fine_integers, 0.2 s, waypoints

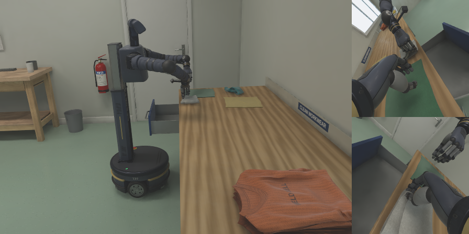R 420 -32 832, -1 7 -100, -6 100 7, 0, tips 16 42 123, 21 57 126, 4 57 125, -13 52 122, -28 54 109. L 442 175 908, 0 -9 -100, -6 99 -9, 29, tips 15 -25 124, 21 -69 125, 4 -69 125, -13 -70 122, -28 -72 109. Base. Camera 480 -2319 1490, -5 94 -34, 100 4 -4
42048,-3178,83178,1001,-31350,-1122,9,1599,4184,12260,2104,5693,12572,425,5693,12471,-1281,5212,12183,-2798,5358,10924,44177,17494,90793,1015,-31353,1352,2941,1520,-2451,12434,2109,-6880,12511,404,-6905,12549,-1282,-6984,12183,-2764,-7180,10944,0,0,0

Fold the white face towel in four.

42181,-6096,86331,974,-31177,-2712,0,1700,5286,11759,2020,4667,12198,442,5293,12297,-1276,5174,12169,-2793,5398,10924,44167,17501,90771,1015,-31358,1345,2943,1532,-2417,12440,2106,-6900,12515,402,-6932,12506,-1285,-6980,12186,-2769,-7163,10944,-1,1,-14
